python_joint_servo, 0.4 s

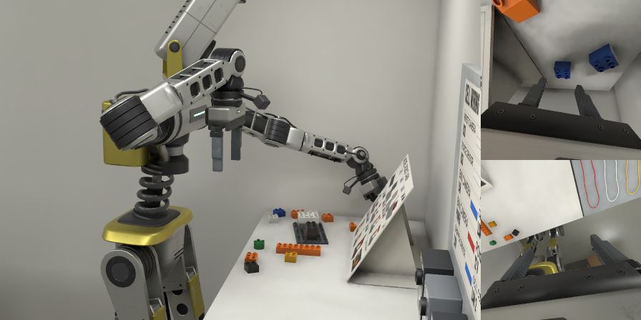R joints 113 68 -78 134 -59 107 -109, 270 -240 370, 0 0 -100, 0 -100 0, 110. L joints 46 55 -49 37 -77 48 -54, 551 554 53, 56 -15 -81, 26 97 0, 57. Torso joints 476. Base. Camera 741 -1620 687, -30 93 -21, 95 31 1
right.servo_j([1.972, 1.193, -1.357, 2.337, -1.038, 1.872, -1.898])
right.gripper.move(0.110)
left.servo_j([0.802, 0.960, -0.848, 0.653, -1.351, 0.840, -0.942])
left.gripper.move(0.057)
torso.move(0.476)
base.move(0.000, 0.000, 0.000)

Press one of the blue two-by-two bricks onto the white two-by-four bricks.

left.servo_j([0.802, 0.938, -0.846, 0.621, -1.350, 0.831, -0.966])
